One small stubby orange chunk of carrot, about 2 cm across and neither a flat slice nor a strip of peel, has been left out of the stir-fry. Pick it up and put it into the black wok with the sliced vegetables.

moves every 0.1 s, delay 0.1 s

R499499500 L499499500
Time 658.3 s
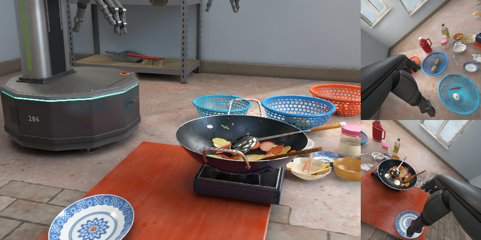C518 R446525531500600500596500471114t518487647i525624648m505625649r485625645l467623622e344435520 L549525756500600500404500530114t518513647i525376648m505375649r485375645l467377622e471508819

Rm500498500
Ri497500500m500477498r500488501l500497501
Ri495500500m500448482r500451492l502474508
Ri494500499m502436454r502430465l507437495
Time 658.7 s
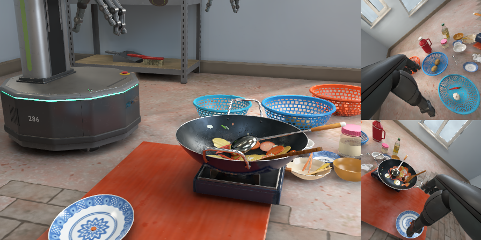C518 R446525531500600500596500471112t518487647i523624648m505610648r485617645l467620624e344436520 L549525756500600500404500530114t518513647i525376648m505375649r485375645l467377622e471508819

Rm503454449r503441437l509428462
Rm502480464r503473445l506454446
Rr501495470l502487457 L500500501
Rm500499492l499502481
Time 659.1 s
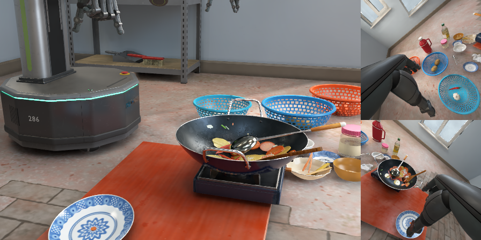C518 R446525531500600500596500471081t518487647i519619649m507552595r488548583l475545583e344436520 L549525756500600500404500530114t518513647i525376648m505375649r485375645l467377622e471508819

Rr500500498l500502494
R499500501r500500499l501501497e500502500 L500501501
R499506501l501500498e500507500 L499506500e500508499
R499514501e500515500 L499515500e500516499
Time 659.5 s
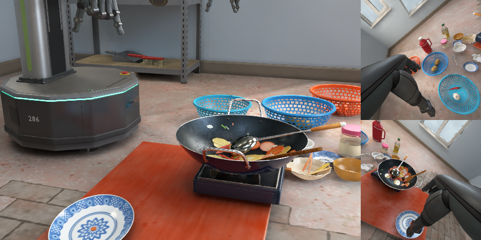C518 R446525531500600500596500471081t518487647i519619649m507552589r488548579l475547572e344436520 L549525756500600500404500530114t518513647i525376648m505375649r485375645l467377622e471508819

R499523500e498530500 L499524500e500525499
R499531500e494547500 L500531500e498532498
R499532500e494549500 L500533500e498533498
R499531500e495543500 L500531500e499531498
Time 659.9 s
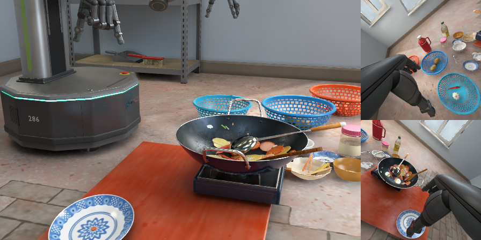C518 R446533531500600500596500471081t518487647i519619649m507552589r488548579l475547571e344444520 L549533756500600500404500530114t518513647i525376648m505375649r485375645l467377622e471515819

R499527500e499534500 L500528501e500529499
R500526501e500530500 L500526501e500528499
R500527501e499533500 L499528501e500529499
R499527501e499532500 L499528500e500529499
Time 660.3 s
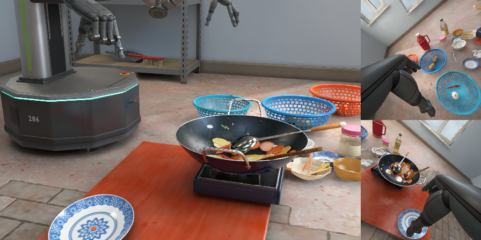C518 R446543531500600500596500471081t518487647i519619649m507552589r488548579l475547571e342456520 L549543756500600500404500530114t518513647i525376648m505375649r485375645l467377622e470525819

R499526500e500529500 L499527500e500528499
R499525500e500527500 L500526500e501527499
R499522500e503518500 L500523500e502525500
R499517500e508502500 L500517500e504520502
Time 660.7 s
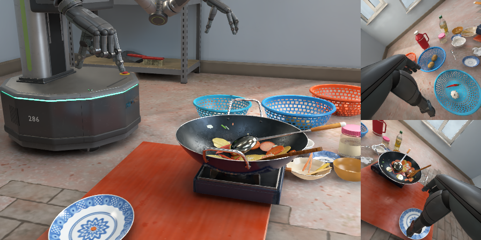C518 R446551531500600500596500471081t518487647i519619649m507552589r488548579l475547571e342465520 L549552756500600500404500530114t518513647i525376648m505375649r485375645l467377622e470533819

hold
hold
hold
R499499500
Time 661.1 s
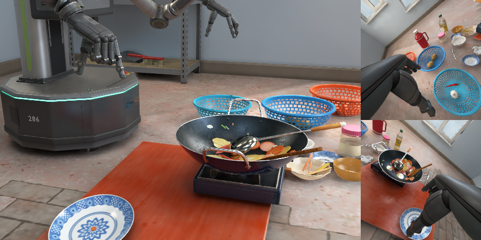C518 R446555531500600500596500471080t518487647i519619649m507552589r488548579l475547571e344465520 L549555756500600500404500530114t518513647i525376648m505375649r485375645l467377622e471538819

hold
hold
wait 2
R498506494t500504501i499501500
R498515487500501500500t500507501i499497500
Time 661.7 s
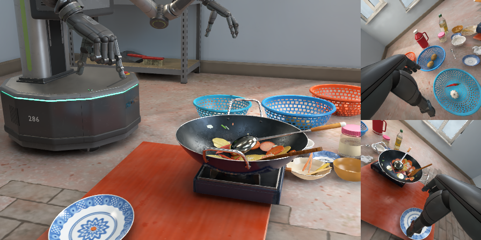C518 R446555531500600500596500471080t518487647i519619649m507552589r488548579l475547571e344465520 L549555756500600500404500530114t518513647i525376648m505375649r485375645l467377622e471538819

R497527478t500510501i500494500
R496536472501502499500t500510500i500491500
R496544466501503499500t500511500i500491500
R496550461t500511500i500490500
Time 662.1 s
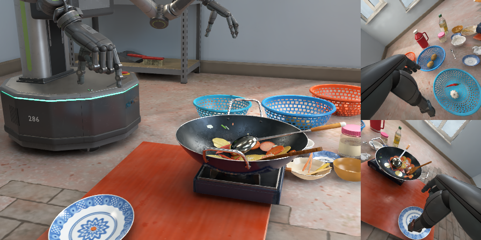C518 R445562525500600500595500470067t518498648i518612650m507552589r488548579l475547571e340480521 L549555756500600500404500530114t518513647i525376648m505375649r485375645l467377622e471538819

R496553459500503500500t500510499i500490497
R495555458500503500500t500510495i500490493
R495556458500503500500t500511487i500491487
R495557459500503499500t501511482i501491484
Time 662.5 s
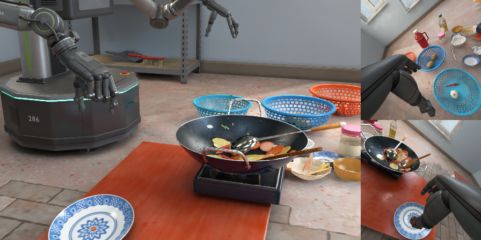C518 R444578512500600502594500467046t518511647i518598646m507552589r488548579l475547571e336504525 L549555756500600500404500530114t518513647i525376648m505375649r485375645l467377622e471538819

R496558460500503499500t501508485i502491487
R496559462500504499500t501507492i502491493
R496560464t501507497i501491498
R497561466499504500500t501508499i500495500
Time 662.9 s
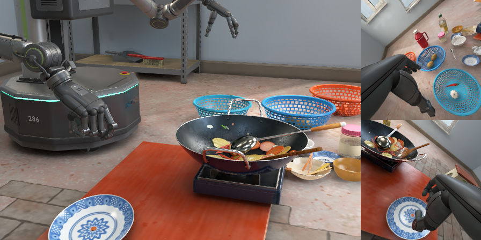C518 R443597499501600503593500464027t520524629i520586630m507552589r488548579l475547571e339524532 L549555756500600500404500530114t518513647i525376648m505375649r485375645l467377622e471538819

R497562469t501507500i500495500
R497563472499503500500t500501499i501494498m500500498r500500499l500500499
R497561475499503500500t499496500i500499500m500500499r500501500l501500500
R498557479500503499500t500499500i500500501r500501500l501500500 L499499501
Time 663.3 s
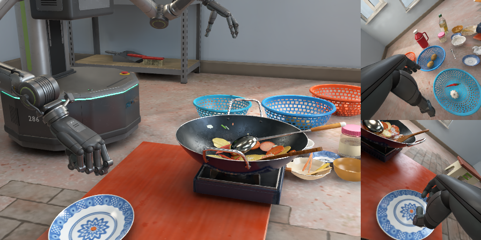C518 R442617489501600503592500461016t520532628i521579629m507552588r488548579l475547571e348539538 L549555756500600500404500530114t518513647i525376648m505375649r485375645l467377622e471538819

R498550483499503499500t501503501i500501501m500500501r500500501
R499543487499503499500t501504500
R499534490t500505498i501493497m500500499r500500499l500500499
R499526493499502500500t501511496i502487495m500500496r500500496l500500497
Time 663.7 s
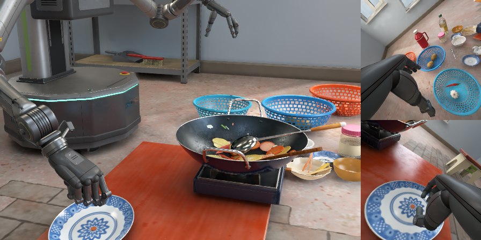C518 R441635483502600504591500458015t521532628i521579630m507551588r488548579l475547571e358549542 L549555756500600500404500530114t518513647i525376648m505375649r485375645l467377622e471538819

R499516496t499500500i500499500m500500501r500500499l499500500
Rt500497502i499506503r500500501l500500501
Ri498508503m500500503
Ri499504501
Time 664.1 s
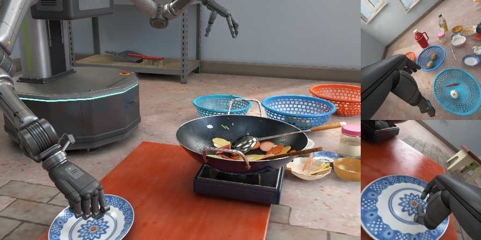C518 R441642482502600504590500457010t520535627i521575629m507551588r488548577l474547570e364552543 L549555756500600500404500530114t518513647i525376648m505375649r485375645l467377622e471538819

hold
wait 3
R499498500
hold
hold
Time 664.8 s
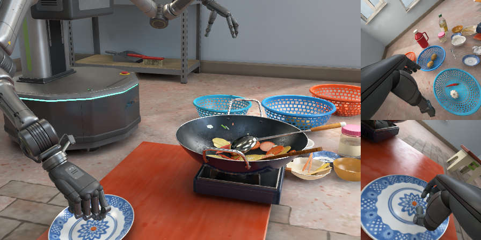C518 R441642482502600503590500456014t521533628i520579630m507551589r488548578l475547571e364552543 L549555756500600500404500530114t518513647i525376648m505375649r485375645l467377622e471538819

R500498500
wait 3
R500500500
R501502500
R502504501
R503505501
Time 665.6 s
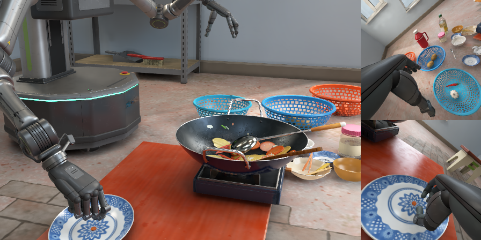C518 R441642482502600503590500456014t521533628i520579630m507551589r488548578l475547571e364552543 L549555756500600500404500530114t518513647i525376648m505375649r485375645l467377622e471538819

R503505501
R503505501
R503505501
R503505501
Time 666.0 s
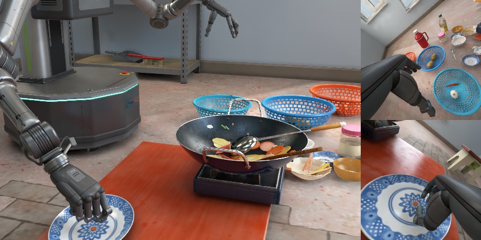C518 R442644482502600503590500456014t521533628i520579630m507551589r488548578l475547571e366553544 L549555756500600500404500530114t518513647i525376648m505375649r485375645l467377622e471538819

R503505501
R502505501
R502506501
R502506501
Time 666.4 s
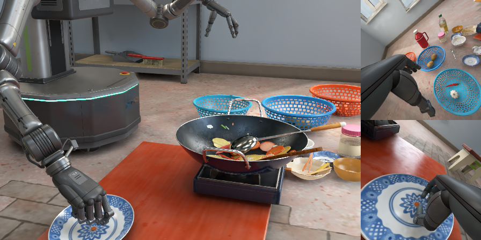C518 R443646482502600503590500456014t521533628i520579630m507551589r488548578l475547571e368554545 L549555756500600500404500530114t518513647i525376648m505375649r485375645l467377622e471538819

R502506501
R501506501
R500506500
R500505500
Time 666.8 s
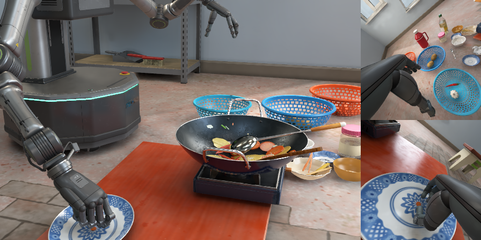C518 R444648482502600503590500456014t521533628i520579630m507551589r488548578l475547571e370554545 L549555756500600500404500530114t518513647i525376648m505375649r485375645l467377622e471538819

R500505500
R500506500
R501506500
R500506500
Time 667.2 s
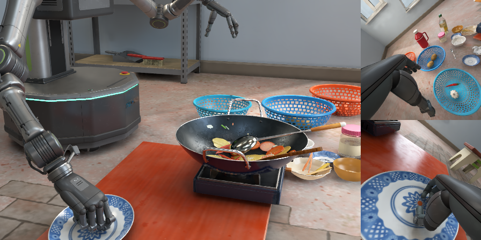C518 R444650482502600503590500456014t521533628i520579630m507551589r488548578l475547571e372555546 L549555756500600500404500530114t518513647i525376648m505375649r485375645l467377622e471538819

R500506500
R500499500
Rm500501500
hold
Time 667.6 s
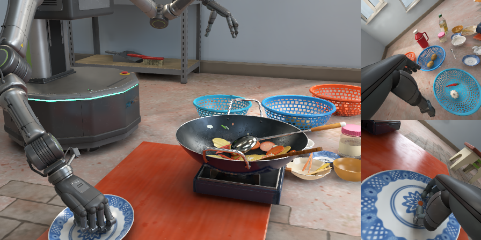C518 R444651482502600503590499456013t521533628i521578629m507551588r488548578l475547571e374555546 L549555756500600500404500530114t518513647i525376648m505375649r485375645l467377622e471538819

hold
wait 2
Rt500501500
R499499501t500504500i501496501
Rt500505500
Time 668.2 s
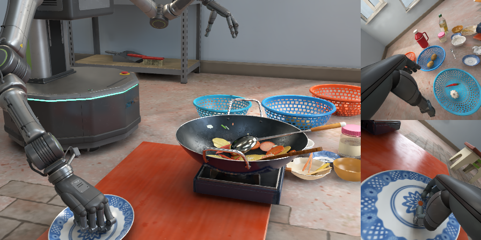C518 R444651482502600503590500456014t521534628i521578629m507552588r488548578l475547571e373555546 L549555756500600500404500530114t518513647i525376648m505375649r485375645l467377622e471538819

R499500501i501495500
Ri500495500
Ri500495500
Rt500501500i500495500
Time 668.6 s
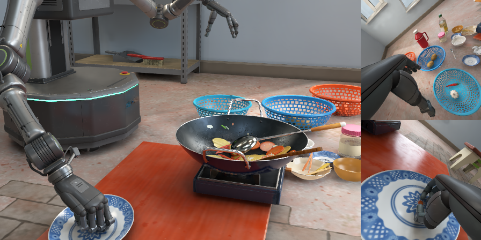C518 R444651482502600503590500456006t521538628i522572630m507552588r488548578l475547571e373555546 L549555756500600500404500530114t518513647i525376648m505375649r485375645l467377622e471538819

R500500500t500502500i501495500
Rt500503500i501495500
Rt500504500i501495500
Rt500500499i499500500
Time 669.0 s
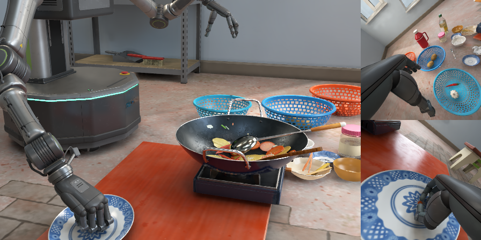C518 R444651482502600503590500456002t521540628i522567630m507552588r488548578l475547571e373555546 L549555756500600500404500530114t518513647i525376648m505375649r485375645l467377622e471538819

Rt500502498i500498498m500500498r500500499l500500499
Rt500504498i500497498m500500496r500500496l501500497
Ri501496499
Rm500500496r500500496l501501497
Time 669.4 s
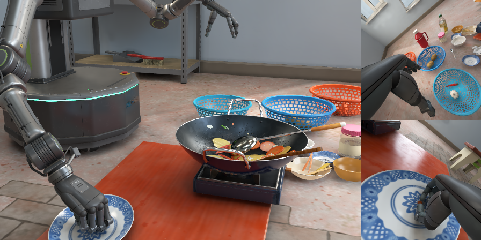C518 R444651482502600503590500456002t521540628i522567629m507552586r488548576l475547569e373555546 L549555756500600500404500530114t518513647i525376648m505375649r485375645l467377622e471538819

Rm500500496r500500497l500500497
Rm500500496r500500497l500500497
Rm500500496r500501497l500501497
hold
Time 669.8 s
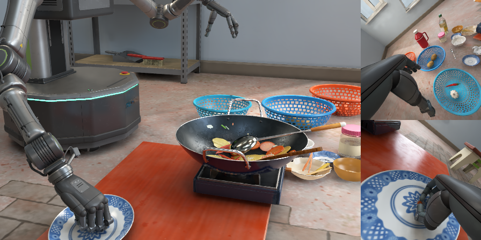C518 R444651482502600503590500456002t521540628i522566630m508552581r489548572l475547565e373555546 L549555756500600500404500530114t518513647i525376648m505375649r485375645l467377622e471538819

R500498500m500500497r500501498l500501498
R500495500m500501497r499501498l500501498
R500490500
R500482500
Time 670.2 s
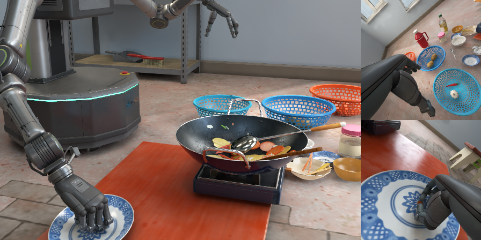C518 R444651482502600503590500456002t521540628i522567630m508553577r488549569l474549562e373555546 L549555756500600500404500530114t518513647i525376648m505375649r485375645l467377622e471538819

R500473500r500501499
R500462500
R499452501500499500500
R500441501
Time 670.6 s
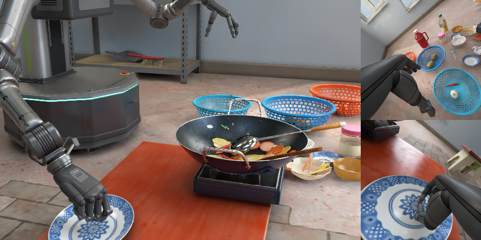C518 R444642482502600503590500456002t521540628i522567630m508553576r488550568l474549562e367553544 L549555756500600500404500530114t518513647i525376648m505375649r485375645l467377622e471538819

R500433501
R501429502
R503428504
R509429508501499500500
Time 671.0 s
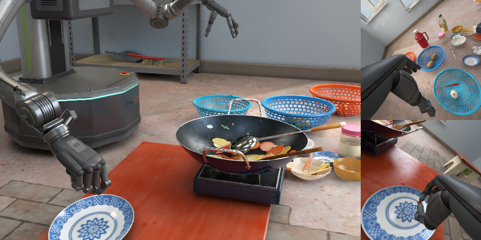C518 R444622482502600503590499457002t521540628i522567630m508553576r488550568l474549562e355544539 L549555756500600500404500530114t518513647i525376648m505375649r485375645l467377622e471538819

R516431513
R525438521
R534446528
R543458534500499500500
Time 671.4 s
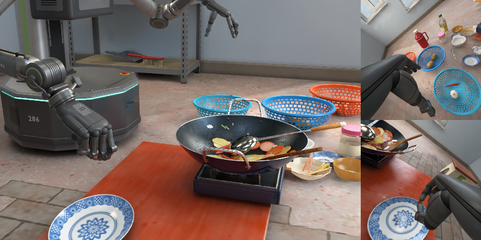C518 R449601487502600503591500458002t521540628i522567630m508553576r488550568l474549562e349531532 L549555756500600500404500529114t518513647i525376648m505375649r485375645l467377622e471538819

R550469539
R554480542
R556489544
R556494544501499500500
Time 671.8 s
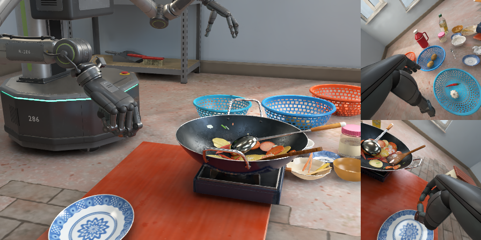C518 R465591499502600503591500458002t521540628i522567630m508553576r488550568l474549562e357533531 L549555756500600500404500530114t518513647i525376648m505375649r485375645l467377622e471538819

R557497545
R557498545500499500500
R558498545
R557498545
